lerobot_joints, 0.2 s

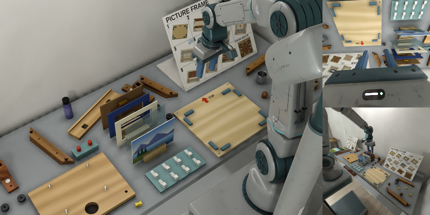R joints 20 7 8 120 2 47 -17, 460 -77 285, 10 2 -99, -8 100 1, 44. Torso joints 515. Base. Camera -302 644 1224, 55 -40 -73, -58 -81 0
{"j1.pos": 19.7, "j2.pos": 7.3, "j3.pos": 8.1, "j4.pos": 120.3, "j5.pos": 1.8, "j6.pos": 46.9, "j7.pos": -17.2, "grip.pos": 40, "t1.pos": 515.0, "forward.pos": 0.0, "left.pos": 0.0, "turn_left.pos": 0.0}

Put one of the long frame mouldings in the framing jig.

{"j1.pos": 14.4, "j2.pos": 9.5, "j3.pos": 10.9, "j4.pos": 119.0, "j5.pos": 1.0, "j6.pos": 44.3, "j7.pos": -10.2, "grip.pos": 40, "t1.pos": 514.9, "forward.pos": -0.2, "left.pos": 0.0, "turn_left.pos": 0.0}
